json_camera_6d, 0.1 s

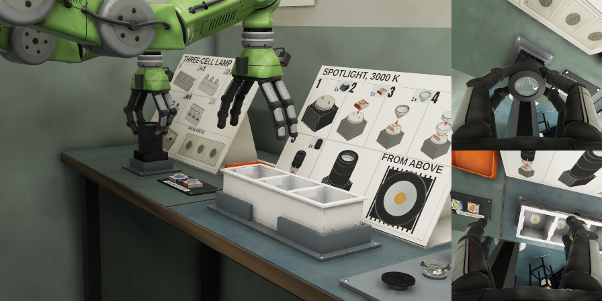R 58 -46 1185, 0 97 24, 73 17 -66, 126, tips 18 -74 147, 18 74 147, -18 74 147, -18 -74 147. L -182 -52 1502, -1 98 20, 86 11 -49, 39, tips 20 27 145, 18 -28 146, -18 -30 146, -18 30 146. Camera 346, 1 -98 -20
{"right": {"position": [0.058, -0.046, 1.185], "rotation": [0.685, -0.173, 0.708, 0.729, 0.168, -0.664], "gripper": 0.126, "thumb": [0.018, -0.074, 0.147], "index": [0.018, 0.074, 0.147], "middle": [-0.018, 0.074, 0.147], "ring": [-0.018, -0.074, 0.147]}, "left": {"position": [-0.182, -0.052, 1.502], "rotation": [0.507, -0.167, 0.845, 0.862, 0.115, -0.494], "gripper": 0.039, "thumb": [0.020, 0.027, 0.145], "index": [0.018, -0.028, 0.146], "middle": [-0.018, -0.030, 0.146], "ring": [-0.018, 0.030, 0.146]}}

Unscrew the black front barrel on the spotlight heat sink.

{"right": {"position": [0.058, -0.047, 1.185], "rotation": [0.685, -0.173, 0.708, 0.728, 0.168, -0.664], "gripper": 0.126, "thumb": [0.018, -0.074, 0.147], "index": [0.018, 0.074, 0.147], "middle": [-0.018, 0.074, 0.147], "ring": [-0.018, -0.074, 0.147]}, "left": {"position": [-0.182, -0.052, 1.501], "rotation": [0.546, -0.156, 0.823, 0.838, 0.119, -0.533], "gripper": 0.036, "thumb": [0.020, 0.028, 0.145], "index": [0.018, -0.028, 0.146], "middle": [-0.018, -0.030, 0.147], "ring": [-0.018, 0.030, 0.146]}}
